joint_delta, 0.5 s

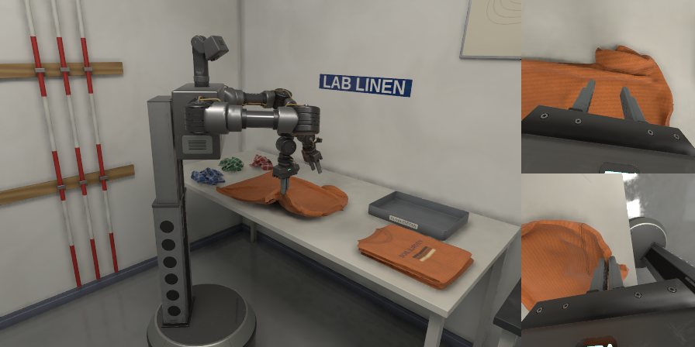R joints 91 7 -108 113 -73 -7 66, 405 -60 147, 0 0 -100, -78 -63 0, 5. L joints 89 26 -110 92 -73 -26 4, 606 260 142, 35 21 -91, 46 -89 -3, 46. Torso joints 824. Base. Camera 243 -1545 736, 3 95 -32, 100 -3 1

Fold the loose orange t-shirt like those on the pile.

R492459505553485478570502 L500498500500500499500500 B535499478
